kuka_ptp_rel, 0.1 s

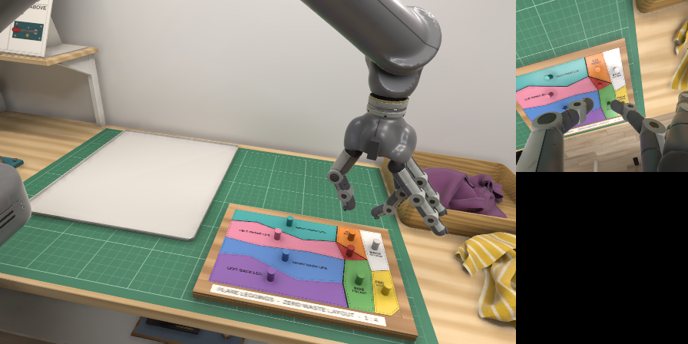R joints 66 45 -8 75 -15 68 21, 274 -638 149, -2 -5 -100, -39 -92 6, 28, tips 0 -27 176, 30 124 157, 0 25 178, -30 125 157. Torso joints 710. Camera -227 -450 485, 86 3 -50, 8 -99 8

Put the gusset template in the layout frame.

PTP_REL {A1 -0.01, A2 -0.04, A3 -0.01, A4 -0.06, A5 -0.03, A6 0.11, A7 -0.03}
GRIP(27.9)
